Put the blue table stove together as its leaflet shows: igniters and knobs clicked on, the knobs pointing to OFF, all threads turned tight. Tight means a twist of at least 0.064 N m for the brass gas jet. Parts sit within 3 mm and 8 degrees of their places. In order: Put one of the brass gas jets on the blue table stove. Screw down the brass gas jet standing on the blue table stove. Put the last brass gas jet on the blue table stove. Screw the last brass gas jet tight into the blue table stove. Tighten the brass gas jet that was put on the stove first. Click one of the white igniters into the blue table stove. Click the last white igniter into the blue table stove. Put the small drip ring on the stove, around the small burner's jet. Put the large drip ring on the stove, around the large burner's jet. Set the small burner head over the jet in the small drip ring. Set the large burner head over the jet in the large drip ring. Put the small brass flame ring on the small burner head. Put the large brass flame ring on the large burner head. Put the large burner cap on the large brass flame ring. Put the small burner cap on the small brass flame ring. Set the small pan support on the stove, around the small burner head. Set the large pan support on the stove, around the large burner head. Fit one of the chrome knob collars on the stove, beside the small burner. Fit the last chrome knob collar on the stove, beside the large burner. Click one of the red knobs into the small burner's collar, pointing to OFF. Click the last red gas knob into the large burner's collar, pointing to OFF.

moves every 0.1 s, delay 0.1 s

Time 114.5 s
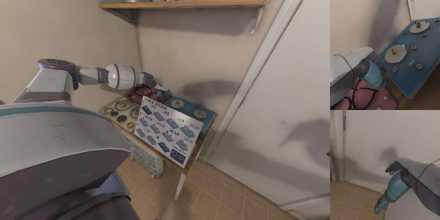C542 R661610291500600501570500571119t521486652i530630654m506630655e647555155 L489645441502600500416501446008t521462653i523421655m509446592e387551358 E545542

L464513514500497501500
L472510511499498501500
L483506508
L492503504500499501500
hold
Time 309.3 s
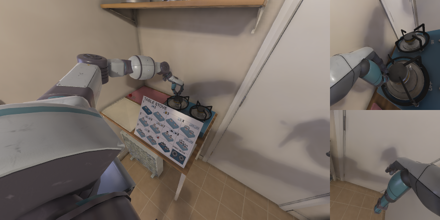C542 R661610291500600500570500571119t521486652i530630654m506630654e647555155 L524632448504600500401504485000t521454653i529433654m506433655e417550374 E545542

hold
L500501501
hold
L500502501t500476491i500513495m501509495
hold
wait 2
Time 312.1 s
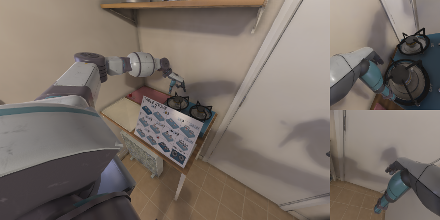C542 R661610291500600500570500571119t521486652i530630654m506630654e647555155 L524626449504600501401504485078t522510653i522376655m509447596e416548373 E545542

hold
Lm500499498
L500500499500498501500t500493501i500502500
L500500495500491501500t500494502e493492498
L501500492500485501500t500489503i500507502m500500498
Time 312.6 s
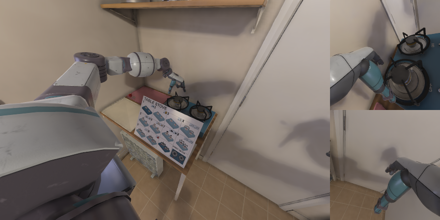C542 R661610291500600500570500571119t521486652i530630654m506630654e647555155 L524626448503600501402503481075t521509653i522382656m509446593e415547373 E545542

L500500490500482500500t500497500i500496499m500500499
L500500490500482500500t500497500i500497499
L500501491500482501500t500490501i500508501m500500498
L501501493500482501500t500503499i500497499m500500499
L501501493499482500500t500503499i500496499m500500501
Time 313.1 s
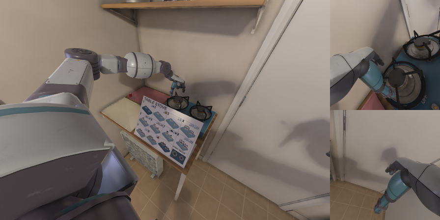C542 R661610291500600500570500571119t521486652i530630654m506630654e647555156 L524626443501600501413501451064t522500655i522385656m509446591e409543371 E545542

L501501492499482500500t500495500i500504500m500500499e496493498
L500502491500482501500t500501499i500499499m500500502
L501503492500482501500t500503499
L500508492500483501500
L501512493500485501500
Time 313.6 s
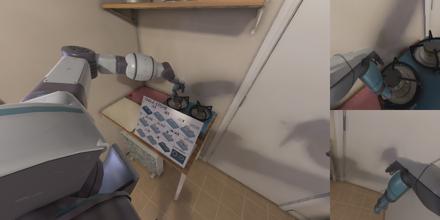C542 R661611292500600500570500571119t521486652i530630654m506630654e647555156 L525628440500600500432500427071t521504653i522380655m509446593e408542371 E545542

L501517494
L501521495500497500500
L500520498
L500514499
L499507500
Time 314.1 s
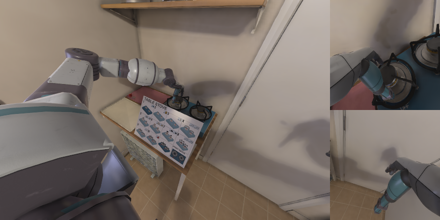C542 R661610291500600500570500571119t521486652i530630654m506630654e647555156 L525637437500600500438500421072t521505653i522379654m509446593e410544371 E545542

hold
hold
L500500500
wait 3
L498500498
L497500496
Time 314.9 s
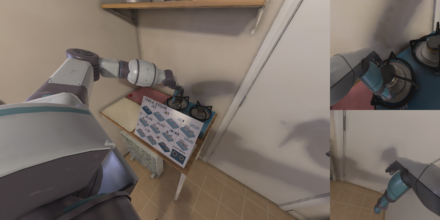C542 R661610292500600500570500571119t521486652i530630654m506630654e647555156 L525638437500600500438500421072t521505653i522379654m509446593e410545371 E545542

L497500496
L498500496
L499500497
L499500498
hold
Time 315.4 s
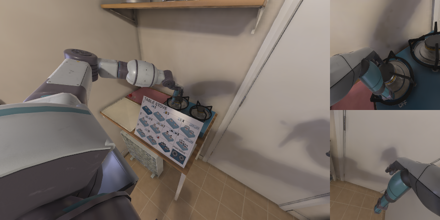C542 R661610292500600500570500571119t521486652i530630654m506630654e647555156 L524637436500600500438500421072t521505653i522379654m509446593e408545371 E545542

Li499501500
hold
hold
hold
Li500500501
hold
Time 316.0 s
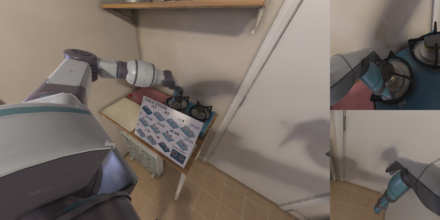C542 R661610292500600500570500571119t521486652i530630654m506630654e647555156 L523637436500600500438500421072t521505653i521379654m509446593e408545371 E545542

L499500499
hold
L499500499
Li501501499
hold
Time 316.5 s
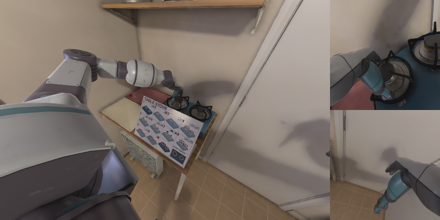C542 R661610292500600500570500571119t521486652i530630654m506630654e647555156 L523637435500600500438500421072t521505653i521378655m509446593e408545370 E545542

Li501501499
Li500501500
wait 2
L501498502
L503495504
L503489504i500501501e502494501
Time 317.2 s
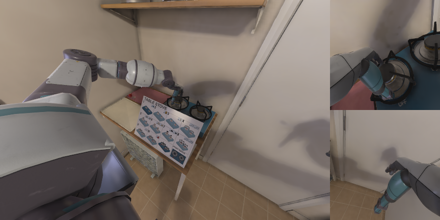C542 R661610292500600500570500571119t521486652i530630654m506630654e647555156 L524637436500600500438500421072t521505653i522380654m509446593e408545371 E545542

L502483502t500497500i500502500
L501478500i500502500
L500477500
L500483500
hold
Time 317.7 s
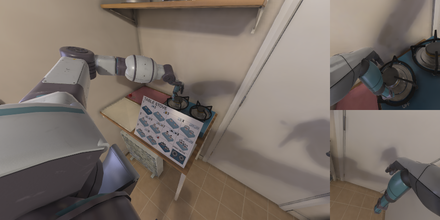C542 R661610292500600500570500571119t521486652i530630654m506630654e647555156 L524627437500600500438500421068t522502653i522382654m509446593e407542370 E545542

hold
hold
hold
L493490502500503500500t500496500i500504500
L483482505500506500500t500492500i500507500
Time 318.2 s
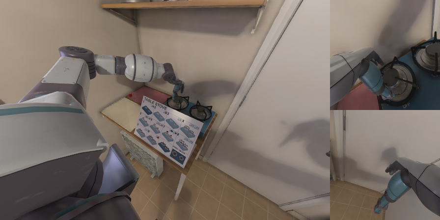C542 R661610291500600500570500571119t521486652i530630654m506630654e647555155 L523626436500600500437500422066t522501653i522383654m509446593e406542369 E545542

L468482511500510500500t500490500i500510500
L455490514499512500500t500490500i500510500
L447496517499514500500t500490495i500510494
L446498518499515500500t501489487i501510488
L446500518500516500500t502490484i502509484
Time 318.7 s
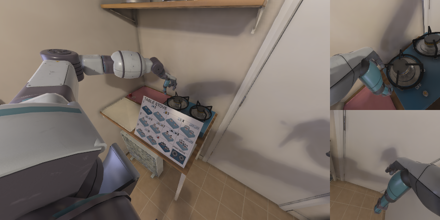C542 R661610291500600500570500571119t521486652i530630654m506630654e647555156 L505620442500600500424500436043t522486650i522399651m509446593e395543364 E545542

L447500518500517500500t501495489i501504492
L447500518500518500500t501496492i501503493
L447500518499518500500i501502496
L447500518499518500500
L447502518499518500500t501500499
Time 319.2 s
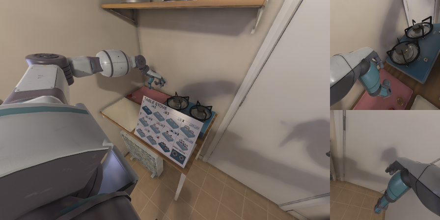C542 R661610291500600501570500571119t521486652i530630654m506630654e647555156 L475620452500600500407500464029t524476633i524408635m509446593e385545357 E545542

L449509516499518501500e505499503
L455519514500518501500t500501500e512499509
L471534510500517501500t499500500
L487548504499517501500
L502555498499516502500
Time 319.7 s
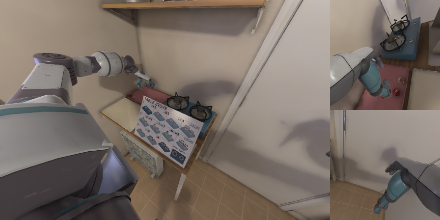C542 R661610291500600500570500571119t521486652i530630654m506630654e647555156 L457633458501600500400501494029t524476633i525408635m509446593e392546362 E545542

L510554496500515501500
L513548495500513501500
L511541495500511501500
L509531495501508501500
L506523496501505500500
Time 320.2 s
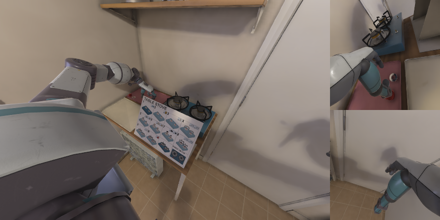C542 R661610291500600500570500571119t521486652i530630654m506630654e647555155 L462655455500600500401500516029t524476633i525408635m509446593e405555369 E545542

L503513498
hold
hold
hold
L500511500499500500500
L500521500e508516501
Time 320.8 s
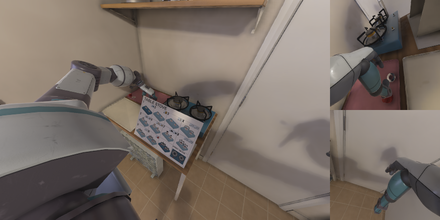C542 R661610291500600500570500571119t521486652i530630654m506630654e647555156 L463659455500600500402500518029t524476633i525408635m509446593e408557370 E545542

L500527499e508521500
L500524500e505519499
L500517500e505514499
L500513499e504511499
L500505500
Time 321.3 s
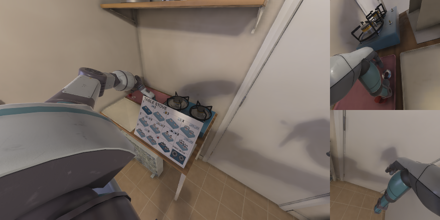C542 R661610291500600500570500571119t521486652i530630654m506630654e647555155 L462669455500600499402500518029t524476633i525408635m509446593e411565369 E545542

hold
hold
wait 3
L500501500
hold
hold
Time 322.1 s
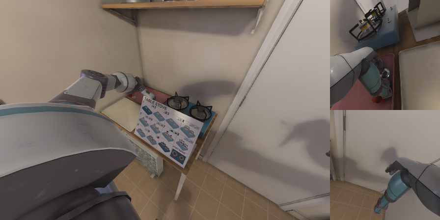C542 R661610292500600500570500571119t521486652i530630654m506630654e647555156 L463671455500600499402500518029t524476633i525408635m509446593e412567370 E545542

L500502500
hold
L500501500
Lt500499500i500501500
Lt500496500i500504500
Lt500496500
Lt500495500i500504501
Li500504501
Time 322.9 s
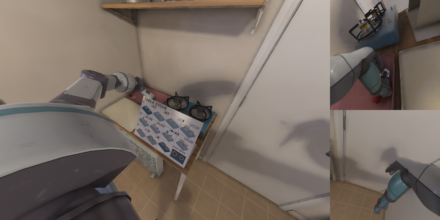C542 R661611292500600500570500571119t521486652i530630654m506630654e647555156 L463671455500600499402500518023t524472633i525411634m509446593e412567370 E545542

Lt500497500i500504501
Lt500498500i501505500
Lt500498500i501505500
Lt500498500i501505500
Li500500501
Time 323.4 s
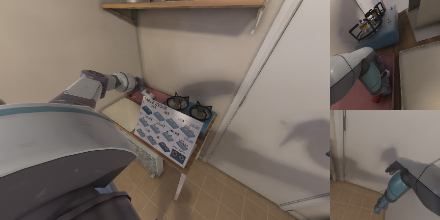C542 R661610292500600500570500571119t521486652i530630654m506630654e647555156 L463671455500600499402500518016t524468633i526418635m509446593e412567370 E545542

Lt500500499i500501499m500500499
Lt500498499i500503499m500501496
hold
Lt500497499i500504499m500500496
Lm500500496
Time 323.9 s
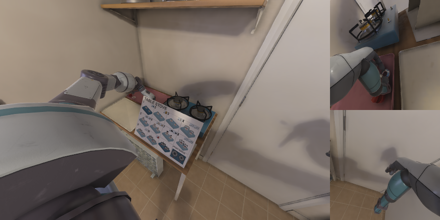C542 R661610292500600500570500571119t521486652i530630654m506630654e647555156 L463671455500600499402500518015t524468633i526418635m509446589e412567370 E545542

Lt500498499m500500496
Lm500500496
hold
L500498500m500499497
L500492500500501500500
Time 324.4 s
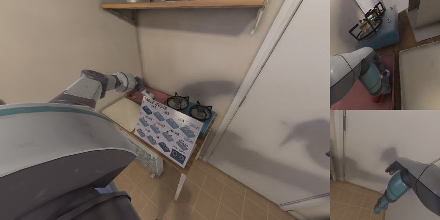C542 R661610292500600500570500571119t521486652i530630654m506630654e647555156 L463671455500600499402500518015t524467633i526418635m509446583e411566370 E545542

L499484498500502500500
L498477494500502500500m500499498
L496473490500503500500
L495470485500504499500
L493466482500506499500
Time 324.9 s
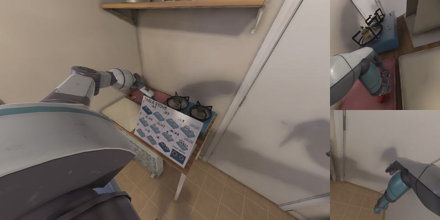C542 R661610292500600500570500571119t521486652i530630654m506630654e647555156 L461660451500600500403500522016t524467633i526418635m509444580e403560367 E545542

L492462478500506499500
L496461474500507499500
L504461468500508499500
L517466464500509499500
L530475464500510499500
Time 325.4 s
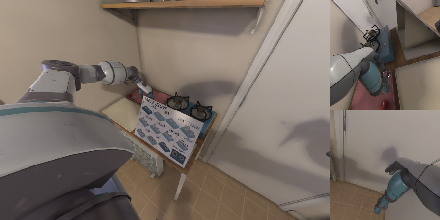C542 R661610292500600500570500571119t521486652i530630654m506630654e647555156 L462641437501600502406500534016t524467633i526418635m509444580e387551359 E545542

L540486465500510499500
L546494468500510499500
L549498470500510499500e511500508
L549499471500510499500e516500511
L549499471501510499500
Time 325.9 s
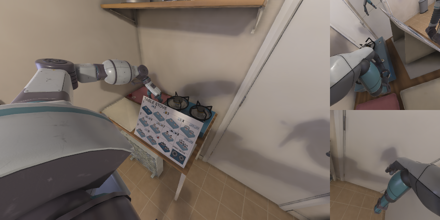C542 R661610291500600500570500571119t521486652i530630654m506630654e647555155 L481637422502600503413501549016t524467633i526418635m509444580e388550359 E545542

L548499471501510499500
L547502470500511499500
L548501471500510499500
L549500471501510499500
L549500471501510499500e527503514
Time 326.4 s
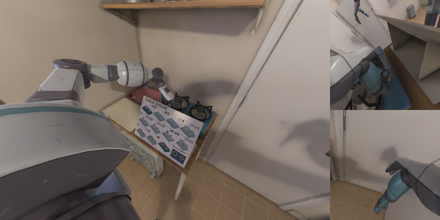C542 R661611292500600500570500571119t521486652i530630654m506630654e647555156 L506637408504600504423501563016t524467633i526418635m509444580e398552365 E545542

L549499471501510498500e529502514
L549499471501509498500e531503514
L548499471501508499500e532505513
L547501470500508499500e535506513
L546502472500508499500e535506512
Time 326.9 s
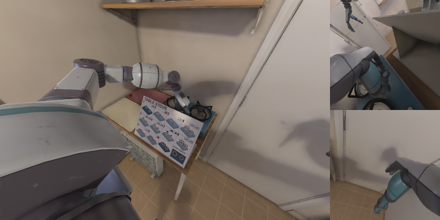C542 R661611291500600500570500571119t521486652i530630654m506630654e647555156 L531637393506600505434500575016t524467633i526418635m509444580e413554372 E545542

L544505474501507499500e535506511
L536512478501506499500e531508508
L527517484500504499500
L515519491
L505520495500501500500
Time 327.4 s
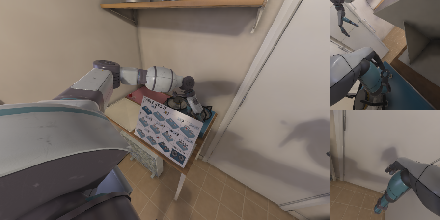C542 R661610292500600500570500571119t521486652i530630654m506630654e647555156 L549643382507600505442500582016t524467633i526418635m509444580e430559377 E545542

L501514499
hold
L500502500
hold
hold
L498503499
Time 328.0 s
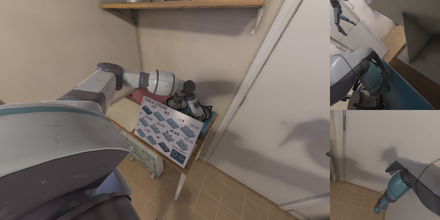C542 R661610291500600500570500571119t521486652i530630654m506630654e647555156 L550647381508600505443500582016t524467633i526418635m509444580e432560377 E545542

L497507498
L497509497500500499500
L498508498
L499507499
L499507499
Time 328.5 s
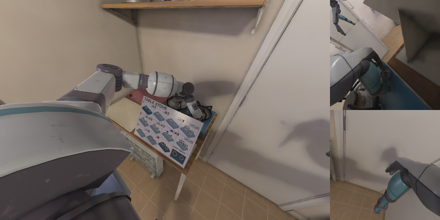C542 R661610291500600500570500571119t521486652i530630654m506630654e647555156 L549650381509599505443501582016t524467633i526418635m509444580e431562376 E545542

hold
hold
hold
hold
hold
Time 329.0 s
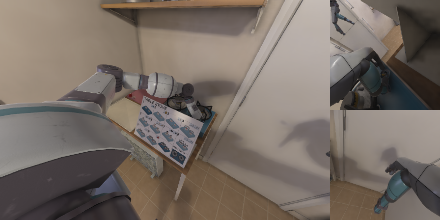C542 R661610291500600500570500571119t521486652i530630654m506630654e647555156 L549652380509599505443501582016t524467633i526418635m509444580e431562376 E545542

hold
L500501500
hold
L500501500
L500501500
L501501501
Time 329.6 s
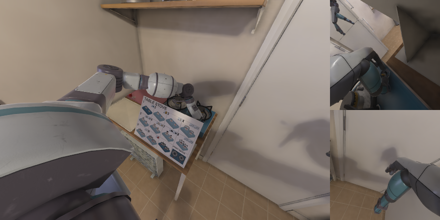C542 R661610291500600500570500571119t521486652i530630654m506630654e647555156 L549652381509599505443501582016t524467633i526418635m509444580e431562376 E545542

L502501502
L503501502
L503501502
L503500502
L503500502
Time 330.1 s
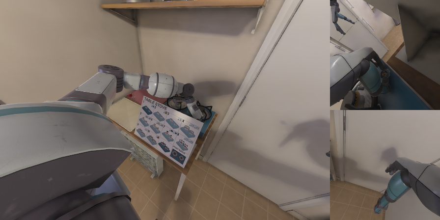C542 R661610291500600500570500571119t521486652i530630654m506630654e647555156 L550652381509599505443501582016t525467633i526418635m509444580e432563377 E545542

hold
L501500500
hold
hold
hold
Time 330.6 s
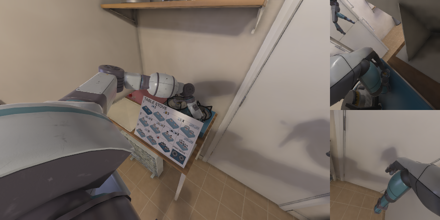C542 R661610291500600500570500571119t521486652i530630654m506630654e647555156 L550652382509599505443501582016t525467633i526418635m509444580e432563377 E545542

L501501500t499499499i500502499
Lt500500499i500500501
Lt500501500i500499500
L500499500
Lt500502501i500498500
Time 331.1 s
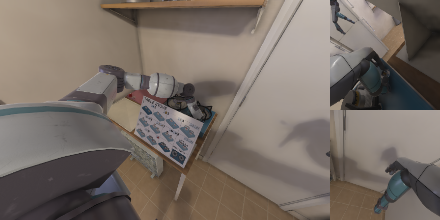C542 R661610291500600500570500571119t521486652i530630654m506630654e647555156 L550652382509599505443501582017t524468633i526417635m509444580e432563377 E545542

Lt500504500i499496500m500501504
Lt500507501i499493500m500500507
Lt500507500i499492499m500500507
Lt500504500m500500507
Lm500501505
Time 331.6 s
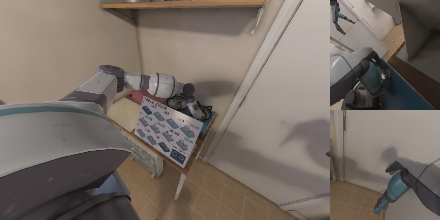C542 R661610291500600500570500571119t521486652i530630654m506630654e647555156 L550652382509599505443501582029t524476634i525408635m509445589e432563377 E545542

Li500499500m500501504
Lm500500502
hold
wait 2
Le503490502
Le505483504
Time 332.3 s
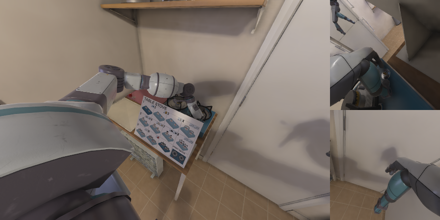C542 R661610291500600500570500571119t521486652i530630654m506630654e647555156 L550652382509599505443501582029t524476634i525408635m509446593e432563377 E545542

Le506481504
Le506484503
Le506483503
hold
hold
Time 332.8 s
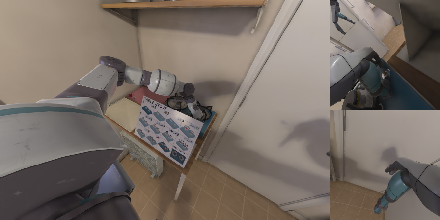C542 R661610291500600500570500571119t521486652i530630654m506630654e647555155 L550652382509599505443501582029t524476634i525408635m509446593e435554378 E545542

hold
hold
hold
L500498500
L500486500
L498472501500499500500t499502503i499498504e493485499
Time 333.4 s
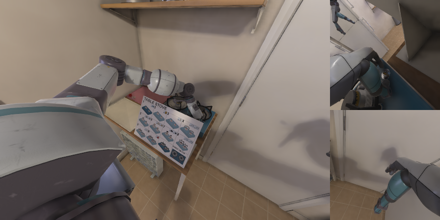C542 R661610291500600500570500571119t521486652i530630654m506630654e647555155 L550652381509599505443501582029t524476634i525408635m509446593e435553378 E545542

L491461506500495500500t496505509i498495509
L482458511499490501500t496508513i498494512
L470469516498485501500t498508514i498492515
L465479521498482501500t502509510i499495509
L461489524499481501500i500495505e457493486
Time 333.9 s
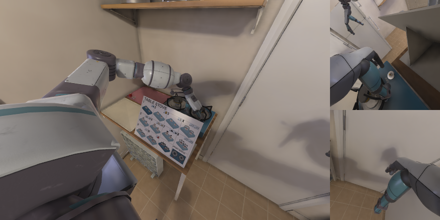C542 R661611292500600500570500571119t521486652i530630654m506630654e647555156 L542634387507600505431501572044t521486650i521397652m509446593e419546375 E545542

L462494523499481501500t503503502i500496501e461494486
L463498522499481501500e463497485
L465500521498481501500t501501500i500499500e464500484
L466499521498481501500t498501500e467500484
L466500520499481501500t497501500e468500483
